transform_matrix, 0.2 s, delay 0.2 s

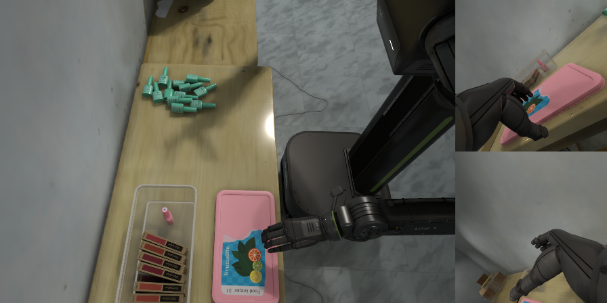R 480 -52 356, -11 99 4, 99 11 1, 81, tips 13 -10 103, 18 89 104, 3 90 105, -11 90 102, -24 88 86. L 369 438 38, 43 7 -90, -89 -14 -44, 61, tips 13 -2 105, 17 -77 106, 3 -76 105, -11 -77 102, -23 -77 91. Camera 492 632 777, 0 -50 -87, -100 -3 1
right matrix: -0.009 0.994 -0.113 0.480 -0.045 0.113 0.993 -0.052 0.999 0.014 0.044 0.356; gripper: 0.081; thumb: 0.013 -0.010 0.103; index: 0.018 0.089 0.104; middle: 0.003 0.090 0.105; ring: -0.011 0.090 0.102; little: -0.024 0.088 0.086
left matrix: 0.152 -0.889 0.431 0.369 -0.988 -0.136 0.067 0.438 -0.001 -0.436 -0.900 0.038; gripper: 0.061; thumb: 0.013 -0.002 0.105; index: 0.017 -0.077 0.106; middle: 0.003 -0.076 0.105; ring: -0.011 -0.077 0.102; little: -0.023 -0.077 0.091

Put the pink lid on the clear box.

right matrix: -0.010 0.994 -0.113 0.480 -0.046 0.112 0.993 -0.052 0.999 0.015 0.044 0.356
left matrix: 0.155 -0.890 0.429 0.368 -0.988 -0.139 0.069 0.437 -0.002 -0.435 -0.901 0.020; middle: 0.003 -0.077 0.105; little: -0.023 -0.078 0.091
